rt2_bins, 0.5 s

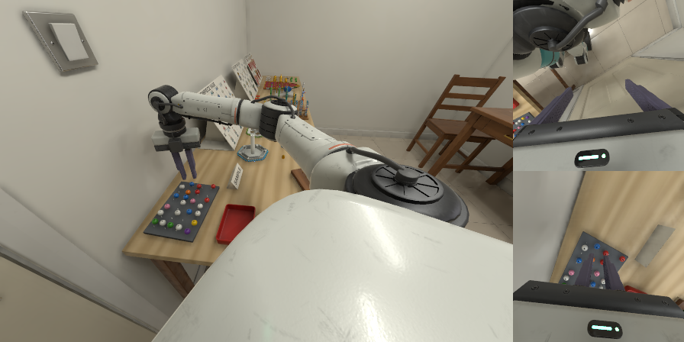R 557 -363 80, -1 1 -100, -76 -65 0, 24. L 195 285 290, 0 0 -100, 0 100 0, 128. Base. Head -60 39. Camera 113 -74 486, 39 -67 -63, -87 -50 0

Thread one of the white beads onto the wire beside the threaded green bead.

0 156 142 104 128 128 126 207 128 128 128 128 128 128 0 128 128 128 128 128
